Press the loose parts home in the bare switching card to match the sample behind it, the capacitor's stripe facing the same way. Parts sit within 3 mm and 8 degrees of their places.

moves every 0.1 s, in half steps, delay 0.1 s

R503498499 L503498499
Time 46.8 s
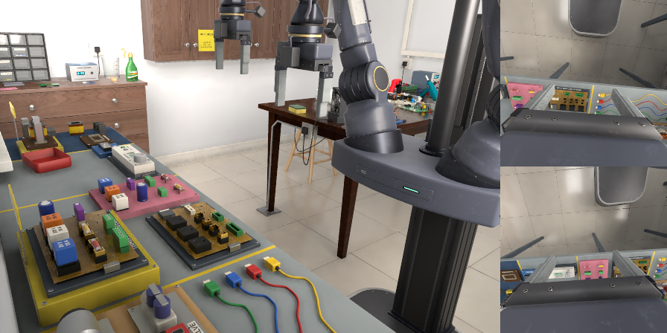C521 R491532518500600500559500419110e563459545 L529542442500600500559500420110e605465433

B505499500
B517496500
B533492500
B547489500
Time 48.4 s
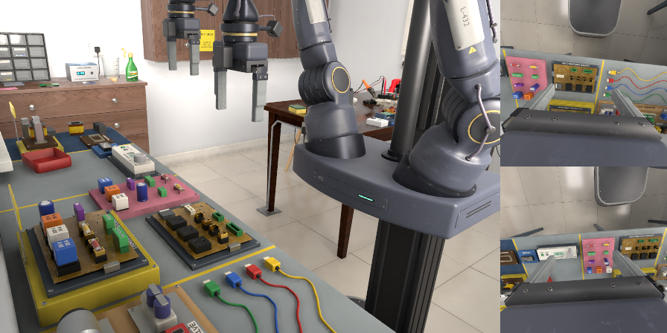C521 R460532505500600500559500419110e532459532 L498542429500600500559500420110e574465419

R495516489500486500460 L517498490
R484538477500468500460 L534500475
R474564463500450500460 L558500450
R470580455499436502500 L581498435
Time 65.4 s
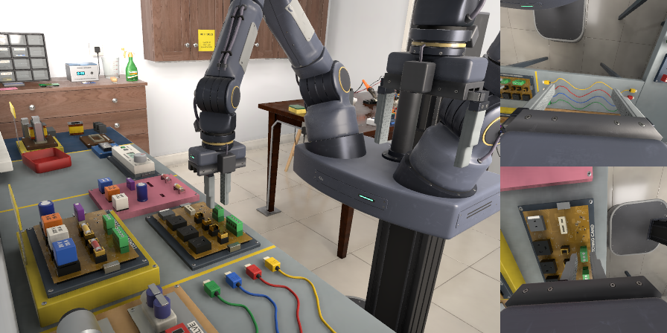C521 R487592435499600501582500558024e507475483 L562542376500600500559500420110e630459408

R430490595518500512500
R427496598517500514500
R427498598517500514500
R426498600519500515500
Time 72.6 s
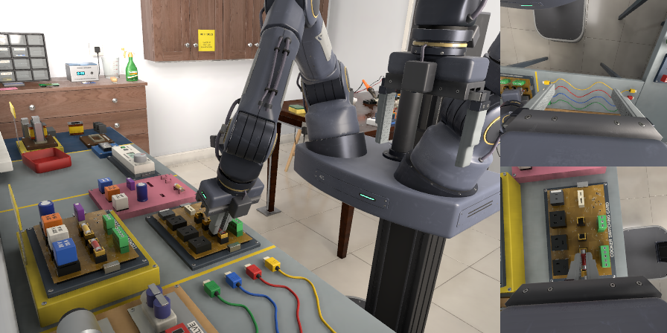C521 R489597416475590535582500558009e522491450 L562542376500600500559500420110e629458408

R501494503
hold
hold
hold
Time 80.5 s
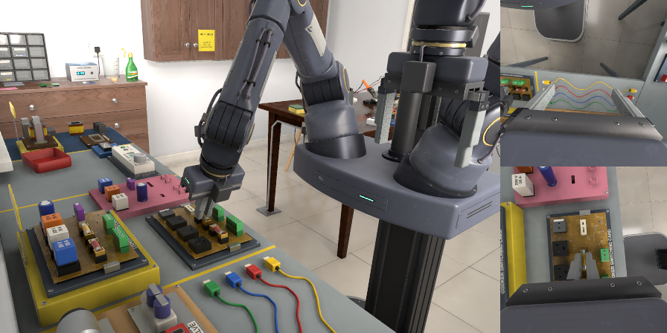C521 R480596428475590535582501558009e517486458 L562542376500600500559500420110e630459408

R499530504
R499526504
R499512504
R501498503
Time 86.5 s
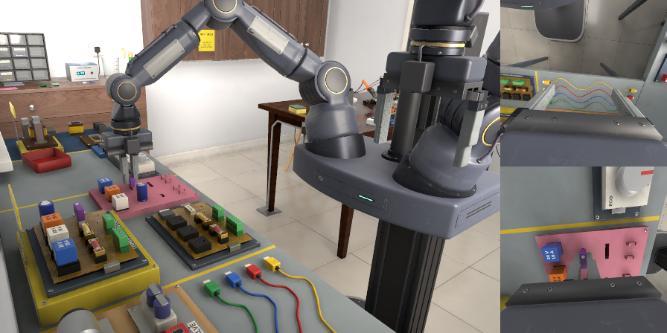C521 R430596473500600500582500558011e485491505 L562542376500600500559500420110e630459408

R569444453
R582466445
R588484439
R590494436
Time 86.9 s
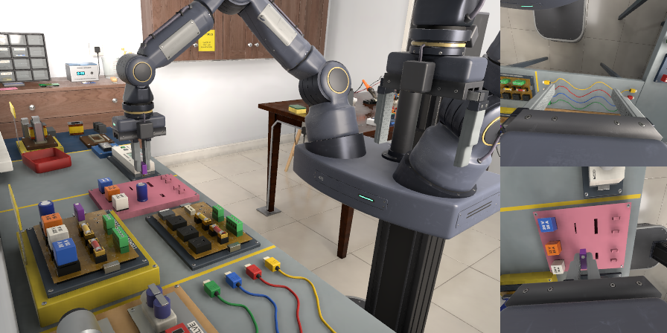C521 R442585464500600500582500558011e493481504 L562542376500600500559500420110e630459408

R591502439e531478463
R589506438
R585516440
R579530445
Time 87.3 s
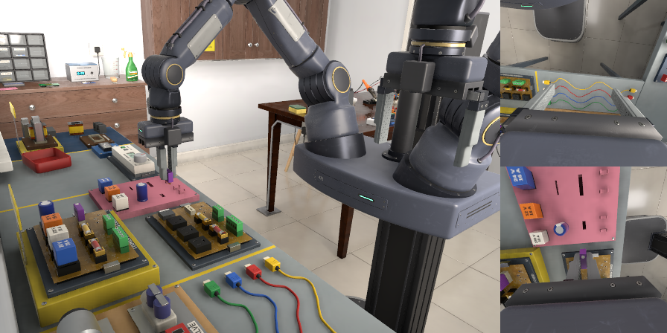C521 R460585451500600500582500558011e500476497 L562542376500600500559500420110e629459408

R553538466
R527540482
R511528495
hold
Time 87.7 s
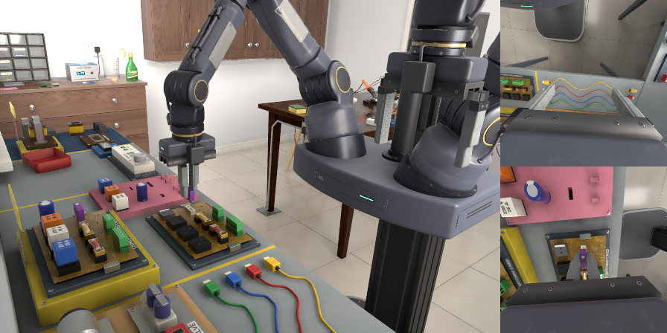C521 R471592442500600500581500558011e501478489 L562542376500600500559500420110e629459408

hold
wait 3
R499498502
hold
hold
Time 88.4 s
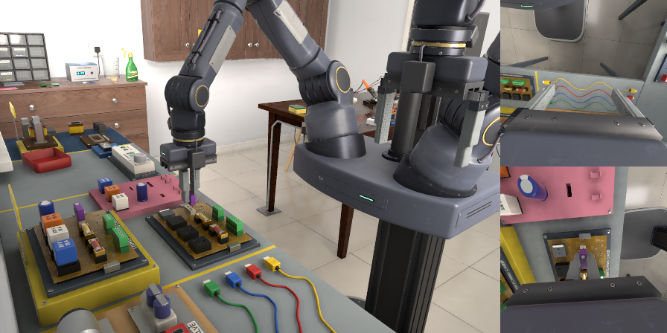C521 R472594442500600500581500558011e500478488 L562542376500600500559500420110e630459408

hold
R501502503
R501504503
R502506501
R502508501
R502514501
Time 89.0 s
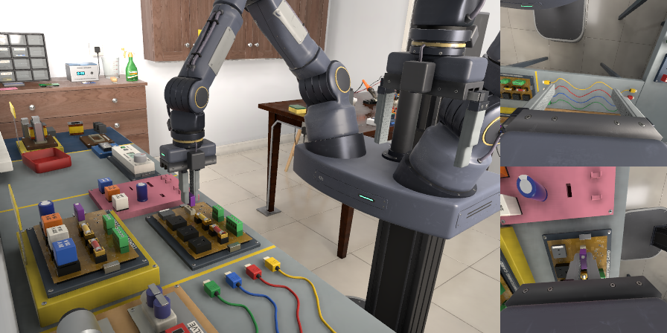C521 R472595442500600500581500558011e500479488 L562542376500600500559500420110e629459408

R501522503
R501534503
R501546503
R501544503
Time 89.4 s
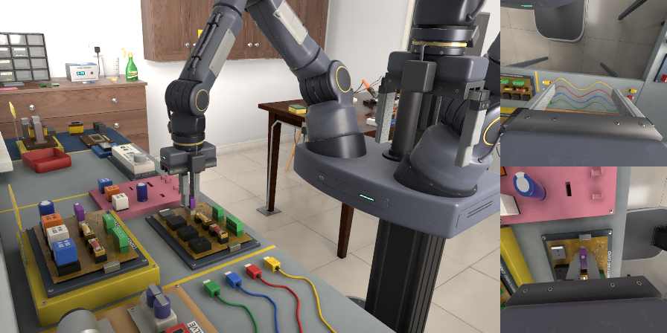C521 R472597442500600500582501558011e499480487 L562542376500600500559500420110e629458408

R501536503
R501518503
R502500504
R502496504
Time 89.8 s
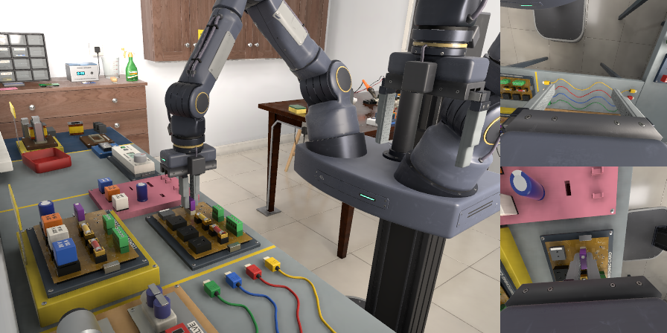C521 R472597442500600500582500558011e499481487 L563542376500600500559500420110e629459408

hold
hold
hold
R502496501500500500510
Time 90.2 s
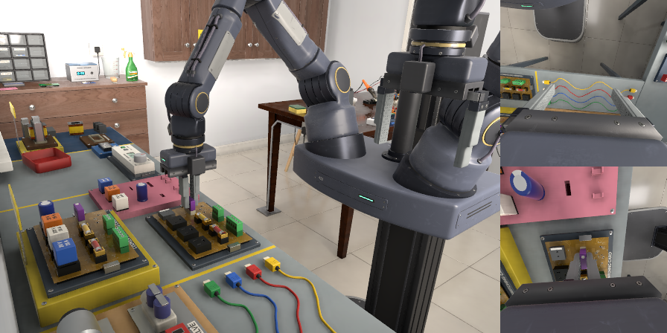C521 R472597442500600500582500558011e499480487 L562542376500600500559500420110e630459408

hold
hold
hold
hold
hold
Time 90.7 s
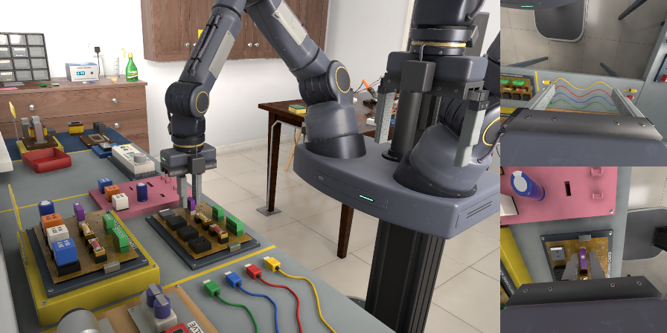C521 R472597442500600500582500558021e499480487 L562542376500600500559500420110e630459408

R501496503
R501478503
R494460505500500500521
R461458517
R426472534
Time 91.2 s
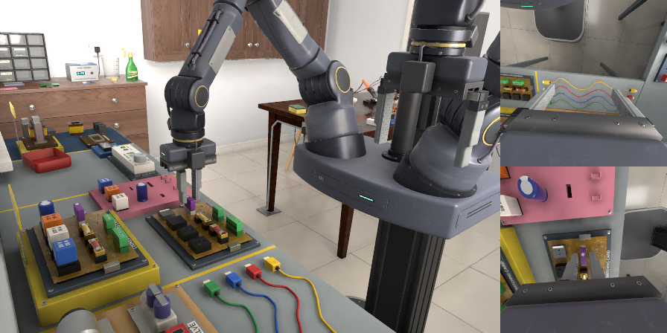C521 R472594442500600500582500558021e501478489 L562542376500600500559500420110e630459408

R403484545
R401492546
R397496548
R397498548
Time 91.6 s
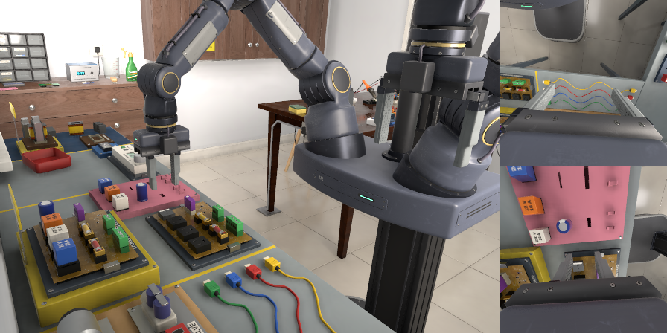C521 R457589449500600500582500558042e495481495 L562542376500600500559500420110e629459408

R398500546
R401500546
R401502546
R404504543
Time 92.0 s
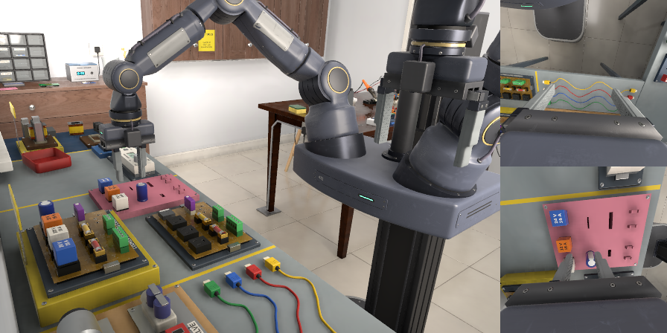C521 R435589459500600500582500558042e487489499 L562542376500600500559500420110e630459408

R427508535
R452512523
R478510511
hold
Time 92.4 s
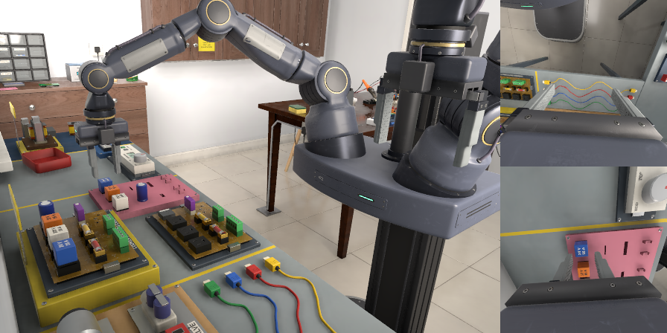C521 R417591467501600500581500558042e481500500 L562542376500600500559500420110e630459408

hold
hold
hold
hold
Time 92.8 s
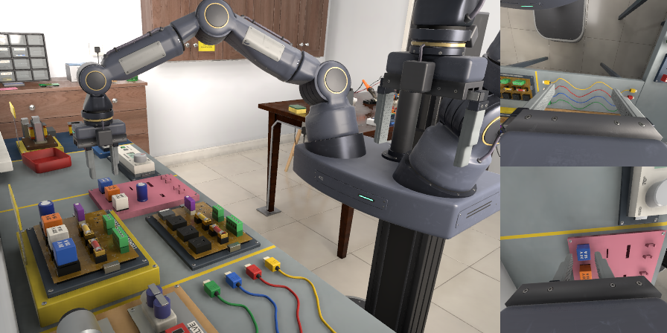C521 R416592468500600500582500558042e480501500 L562542376500600500559500420110e630459408

R503496499
hold
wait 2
R502522501
R502544501
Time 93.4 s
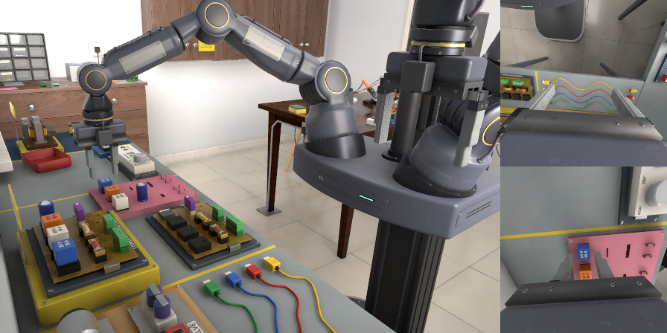C521 R416591468500600500582500558042e480500500 L562542376500600500559500420110e630459408

R502546501
R500528500
R502512501
hold
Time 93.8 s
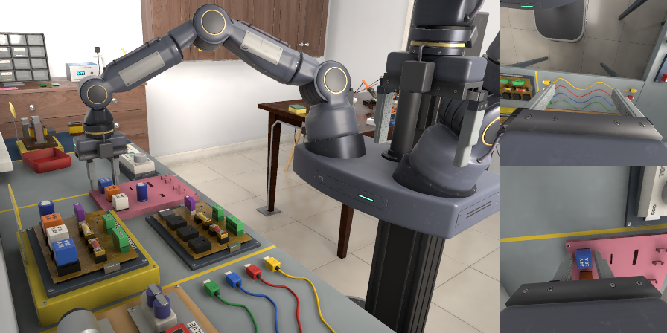C521 R416599468500600500582500558042e478504500 L562542376500600500559500420110e630459408

R502498501
R500496500500500500460
R503498499500500500460
R503498499500500500460
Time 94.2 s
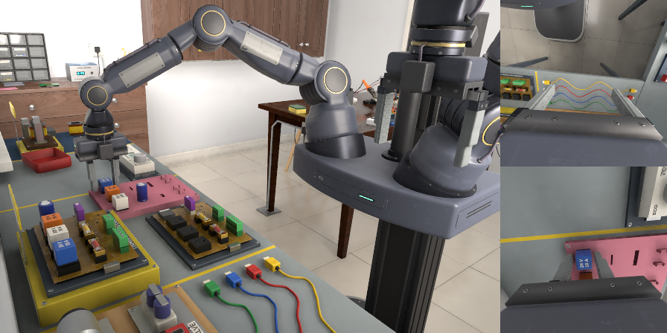C521 R416600468500600500582500558042e478505500 L562542376500600500559500420110e630459408

hold
R502498501500500500467
hold
hold
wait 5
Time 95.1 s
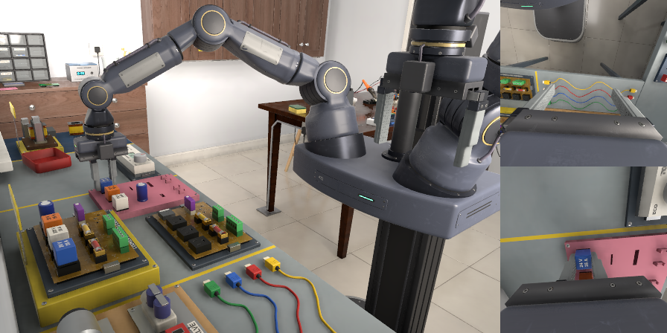C521 R416600468500600500582500558027e478505500 L562542376500600500559500420110e630459408

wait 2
R502478501
R507454497
R522432481
R543426462
R566440443
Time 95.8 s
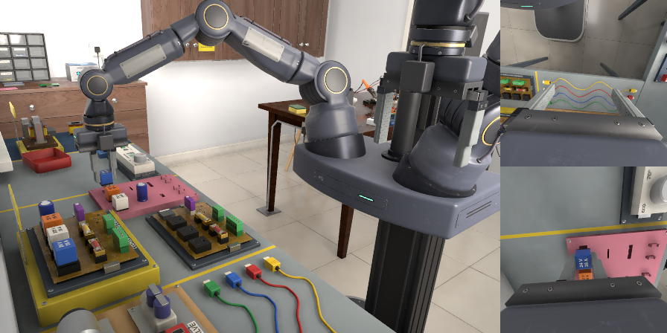C521 R417594467500600500582500558027e481500500 L562542376500600500559500420110e630459408

R579462431
R584484424
R585492423
R585498425
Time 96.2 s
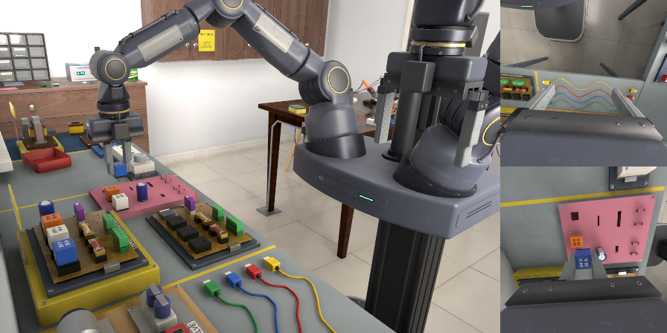C521 R432584453500600500582500558027e488490496 L562542376500600500559500420110e630459408

R587498424e532480457
R584498424
R588498422
R587500424
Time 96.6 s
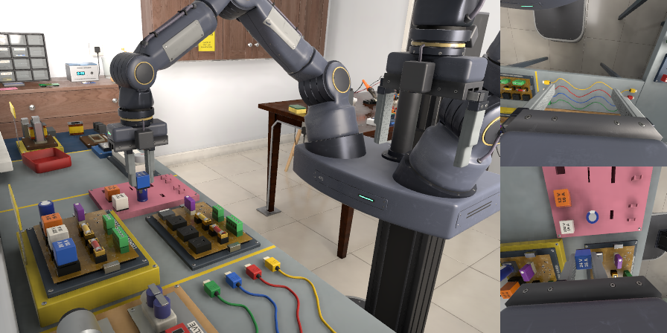C521 R449583437500600500582500558027e494485487 L562542376500600500559500420110e630459408

R587500424
R584500424
R587504424
R583514426
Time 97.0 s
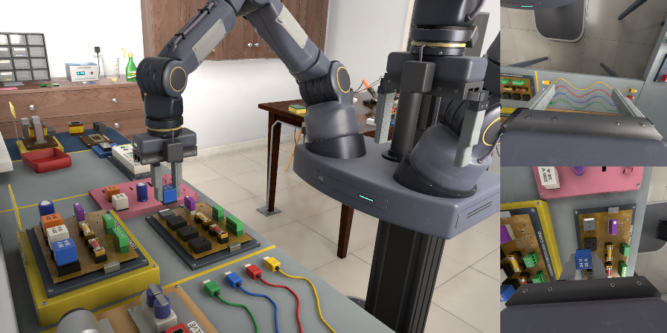C521 R466584420500600500582500558027e501484478 L562542376500600500559500420110e630459408

R577524431
R555536453
R529538476
R509526494
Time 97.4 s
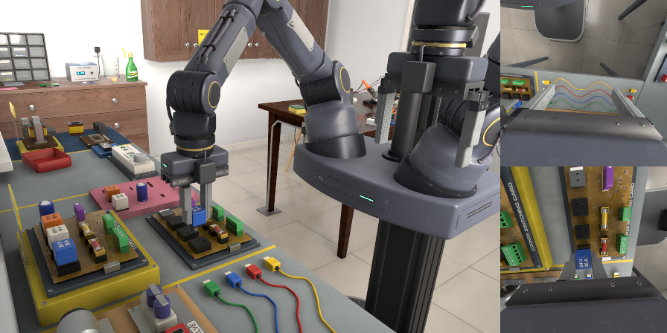C521 R480587407500600500582500558027e506487467 L562542376500600500559500420110e630459408

hold
R501500503
hold
hold
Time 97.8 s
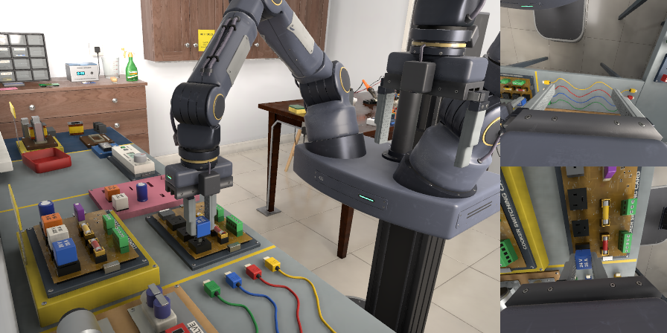C521 R482592405500600500582500558027e506488466 L562542376500600500559500420110e630459408

R499500502
R499502502
R499504502
R499506502
R499512502
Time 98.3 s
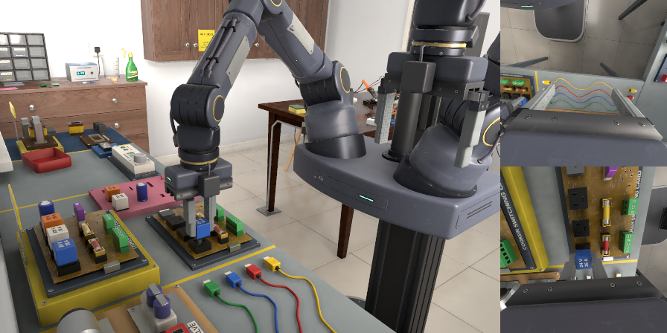C521 R482593405500600500582500558027e505489465 L562542376500600500559500420110e630459408

R501520503
R502534501
R502548501
R501546503
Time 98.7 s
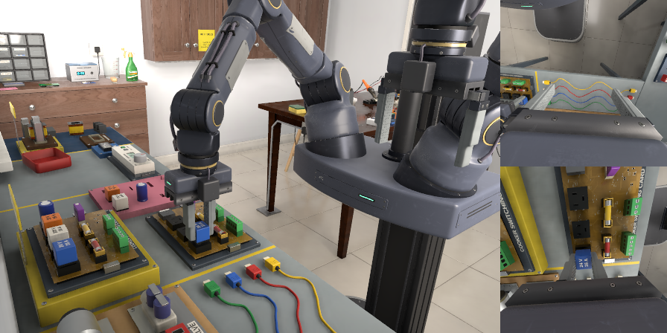C521 R482595405500600500582500558027e505490464 L562542376500600500559500420110e629459408

R501536503
R501518503
R501500503
R501496503
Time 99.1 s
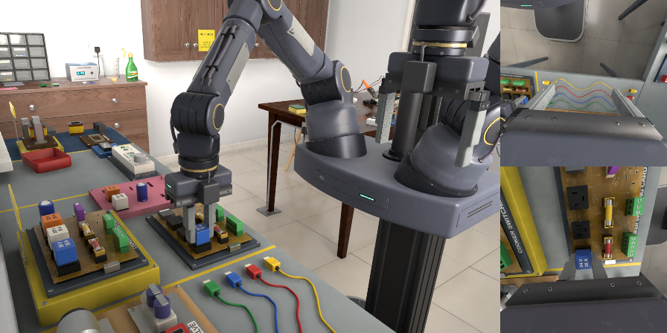C521 R482596405500600500582500558027e505491464 L562542376500600500559500420110e629459408

hold
R502496501
hold
R502496501500500500510
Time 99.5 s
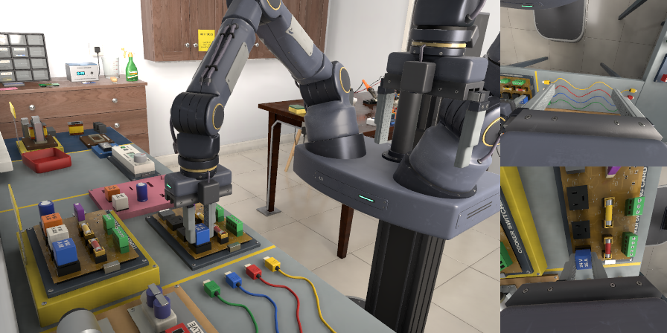C521 R482596405500600500582500558027e505491464 L562542376500600500559500420110e630459408

hold
hold
hold
hold
hold
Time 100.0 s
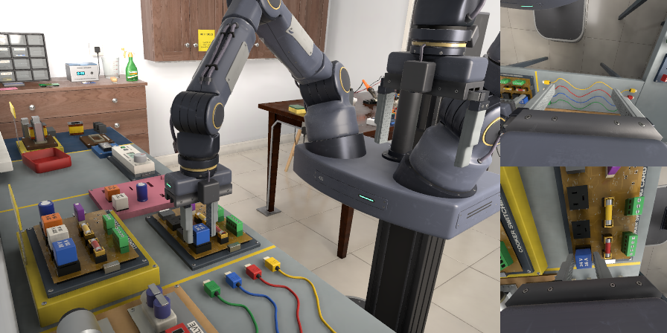C521 R482596405500600500582500558037e505490464 L562542376500600500559500420110e630459408

R501496503
R501480503
R498460503
R484444516
R465442529500500500505
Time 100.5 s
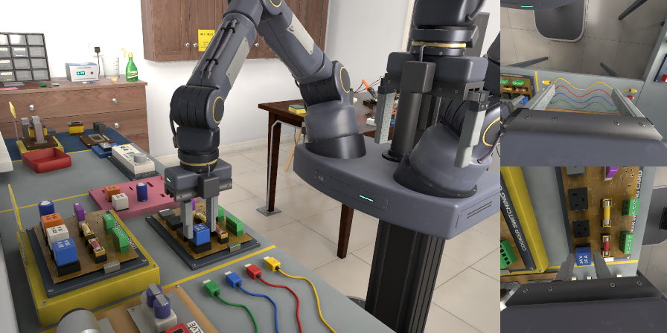C521 R482593405500600500582500558037e505488466 L562542376500600500559500420110e630459408

R440462548
R422482560
R415496570
R415496570
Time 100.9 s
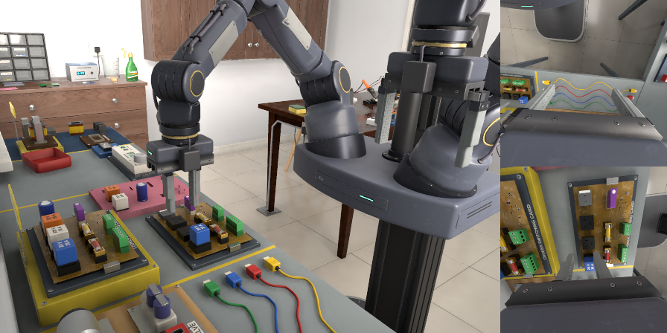C521 R473584412500600500582500558037e502485474 L562542376500600500559500420110e630459408

R412498571
R412498568499500502500
R413500569
R413504569
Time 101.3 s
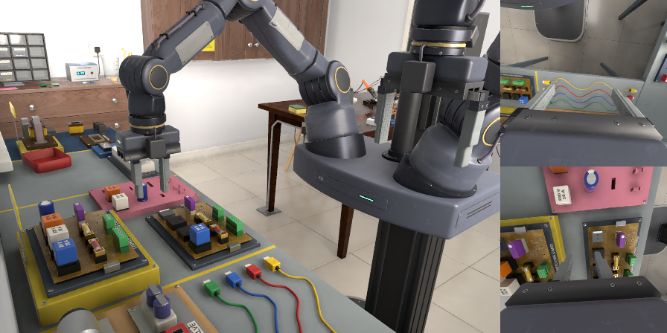C521 R453584428500600500582500558042e495487483 L562542376500600500559500420110e630459408

R417514567
R425524560
R445532545
R470536526
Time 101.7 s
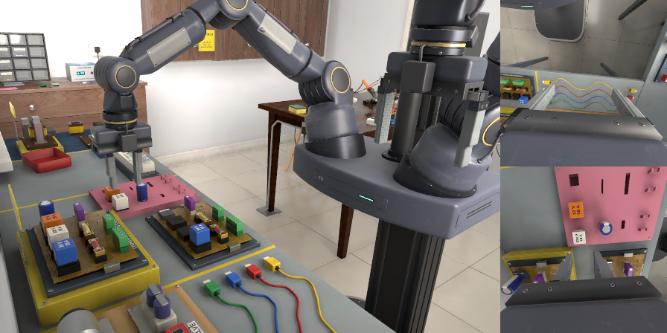C521 R438585440500600500582500558042e488492489 L562542376500600500559500420110e630459408

R492524509
hold
hold
hold
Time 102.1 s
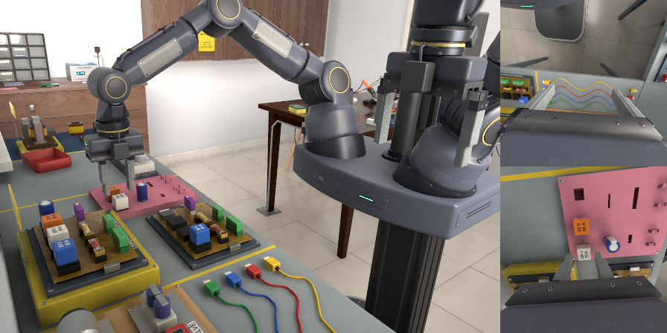C521 R432591445500600500582500558042e486496490 L562542376500600500559500420110e630459408

R500498500
hold
R502512501
R503534502
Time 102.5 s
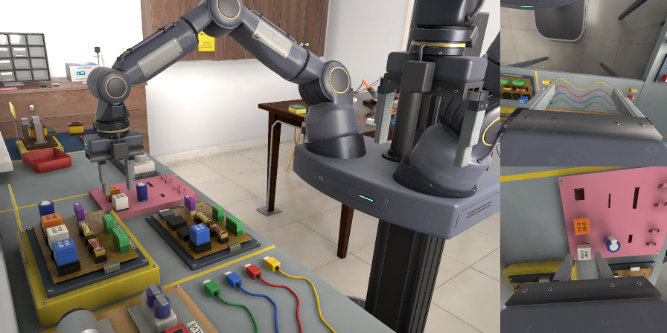C521 R432591445500600500582500558042e486496490 L562542376500600500559500420110e630459408

R502544504
R502534501
R500518500
R502506501
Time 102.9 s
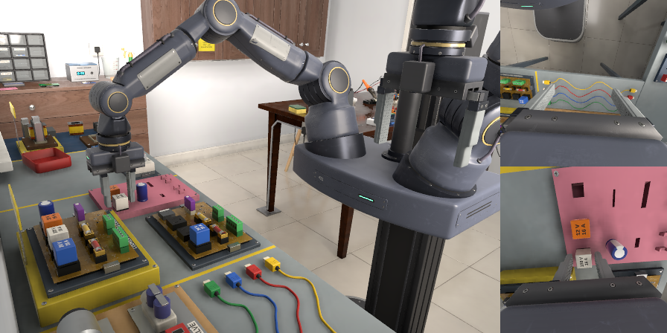C521 R432599445500600500582500558042e484499489 L562542376500600500559500420110e630459408

hold
hold
R502498501500500500460
R502498501500500500460
R500498500500500500460
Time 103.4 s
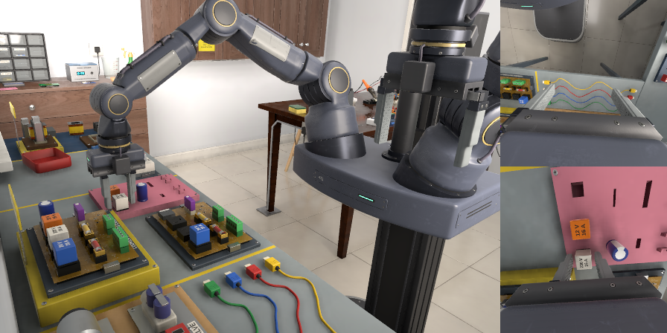C521 R432600445500600500582500558042e484500488 L562542376500600500559500420110e630459408

R500498500500500500464
hold
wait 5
R504478501
R511456495
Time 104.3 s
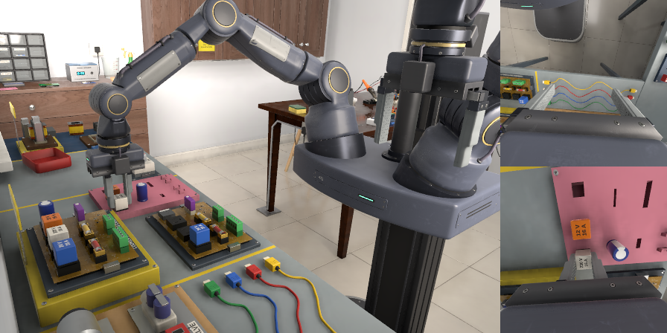C521 R432600445500600500582500558027e484500488 L562542376500600500559500420110e630459408

R538446477e528458490
R569454456
R591470442
R598484436
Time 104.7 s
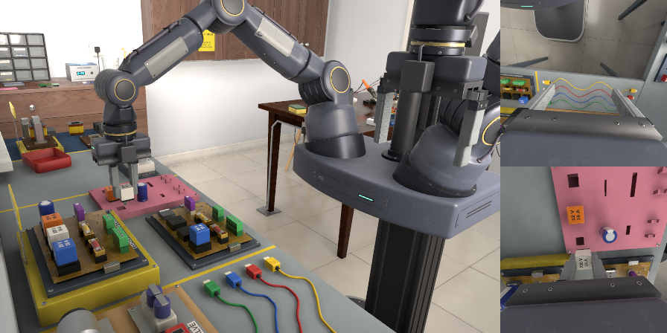C521 R437592442500600500582500558027e489492487 L562542376500600500559500420110e630459408

R599494437
R599498437
R598500436
R591504442
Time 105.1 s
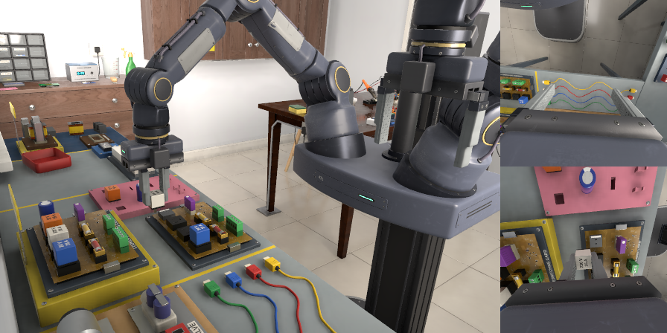C521 R459589427500600500582500558027e497486480 L562542376500600500559500420110e630459408

R572510455
R549514471
R525510485
hold
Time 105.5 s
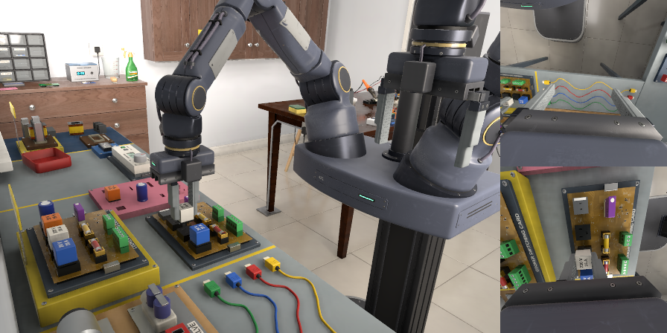C521 R474591416500600500582500558027e502485473 L562542376500600500559500420110e629459408

hold
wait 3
R499498502
hold
hold
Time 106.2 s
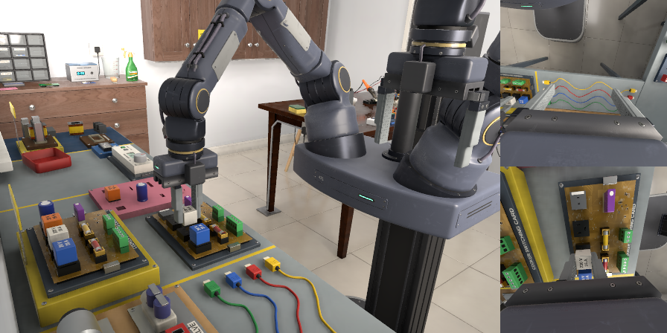C521 R475592416500600500582500558027e502486472 L562542376500600500559500420110e630459408

hold
R501500503
R501502503
R501506503
R502508501
R502514501
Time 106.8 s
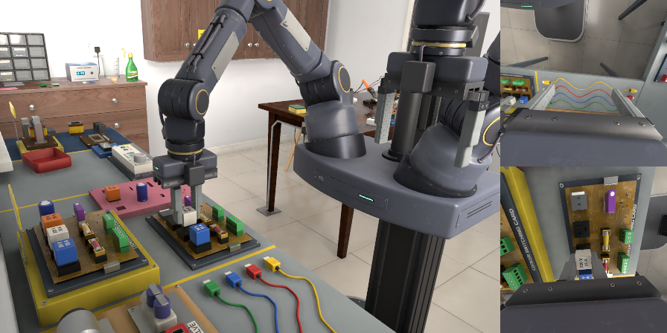C521 R474592416500600500582500558027e502486472 L562542376500600500559500420110e630459408

R502520501
R501534503
R501546503
R501544503
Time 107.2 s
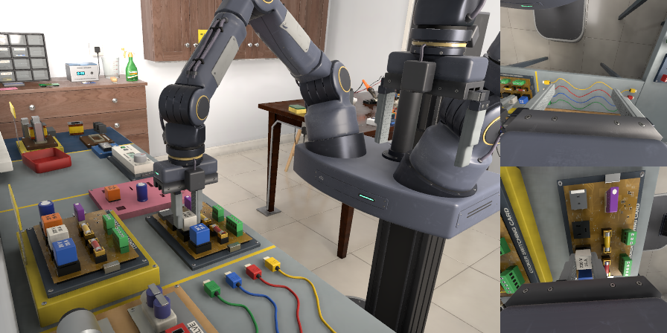C521 R474595416499600500582500558027e501488471 L562542376500600500559500420110e629458408

R501536503
R501518503
R501500503
R501496503
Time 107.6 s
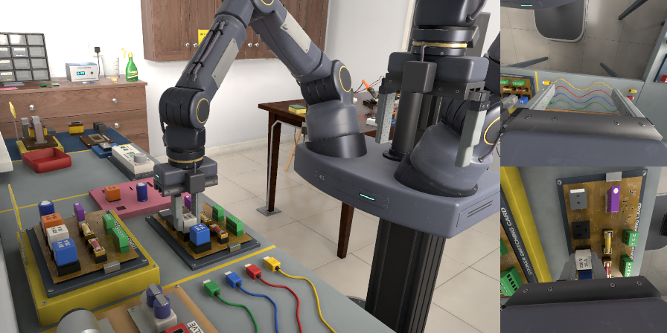C521 R474596416500600500582500558027e501488471 L563542376500600500559500420110e629458408

hold
hold
hold
R501496503500500500510
